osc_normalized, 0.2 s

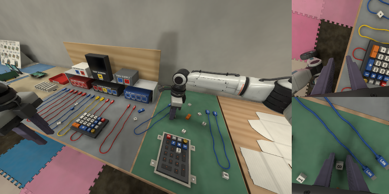R 516 -221 14, 1 0 -100, 94 -34 0, 28. L 398 336 126, 0 0 -100, 100 -9 0, 29. Base. Head -8 39. Camera 155 -12 474, 77 -11 -63, -14 -99 0

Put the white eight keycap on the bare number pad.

[0.000, 0.000, 0.000, 0.000, 0.000, 0.000, 1.00, 0.000, 0.000, 0.000, 0.000, 0.000, 0.000, 0.55, 0.000, 0.000, 0.000, 0.000, 0.000]
